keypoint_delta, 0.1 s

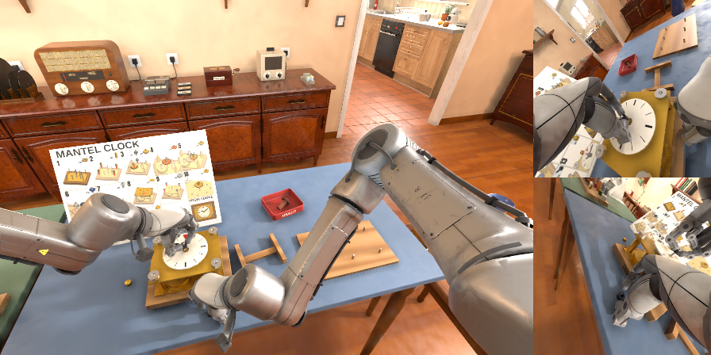R -135 634 295, -7 100 5, -85 -8 52, 14, tips 16 30 122, 17 72 124, 6 47 80, -11 43 72. L -205 528 410, 2 100 9, -56 8 -83, 2, tips 17 -37 121, 19 -62 123, 7 -48 68, -11 -46 61. Base. Camera 638, 0 61 79, 100 0 0

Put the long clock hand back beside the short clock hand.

R500501500504501498496500503t500499501i500500500m500500500r500500500 L500511500503499504498500496t500495499i500505498m500500500r500500500 B500500500
